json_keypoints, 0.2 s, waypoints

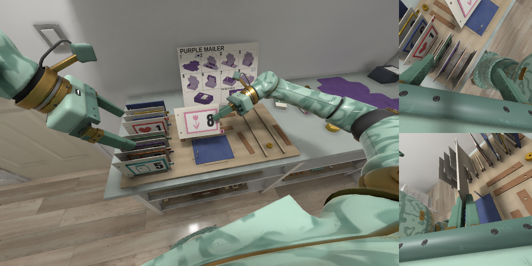R 463 -209 161, 1 91 -41, 86 -22 -46, 4. L 416 68 266, 8 -46 -88, -99 -17 0, 110. Base. Head -21 51. Camera 154 -27 506, 58 -22 -78, -36 -93 0
{"right": {"points": [462.0, -318.9, 210.3, 452.6, -206.7, 166.8, 473.6, -212.1, 155.4]}, "left": {"points": [406.1, 123.3, 372.5, 351.8, 57.0, 266.3, 479.9, 79.2, 266.5]}, "base": [0.0, 0.0, 0.000], "head": [-0.366, 0.894]}

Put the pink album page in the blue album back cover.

{"right": {"points": [460.8, -333.1, 193.5, 442.0, -219.6, 158.2, 455.2, -223.7, 143.7]}, "left": {"points": [406.1, 123.2, 372.5, 351.8, 56.9, 266.3, 479.9, 79.1, 266.5]}, "base": [0.1, 0.0, 0.000]}
